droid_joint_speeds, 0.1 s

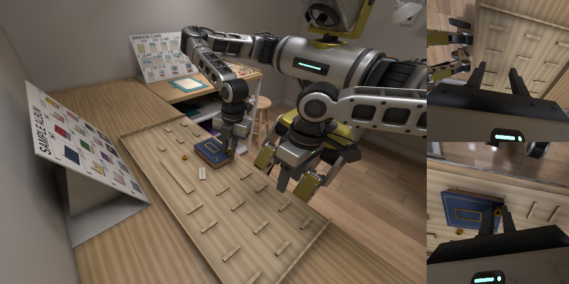R joints 99 24 -108 112 -88 74 60, 368 -53 58, 0 0 -100, -43 90 0, 17. L joints 107 49 -106 119 -82 82 -20, 376 175 115, 0 0 -100, 100 3 0, 50. Torso joints 354. Base. Camera 726 324 472, -49 -64 -59, -80 60 2

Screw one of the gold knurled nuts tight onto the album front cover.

[0.02, -0.06, 0.00, -0.04, 0.03, 0.06, 2.06, 0.92, 0.04, 0.01, -0.03, 0.00, 0.02, -0.01, -0.01, 0.54, -0.006, 0.000, 0.000, 0.00]
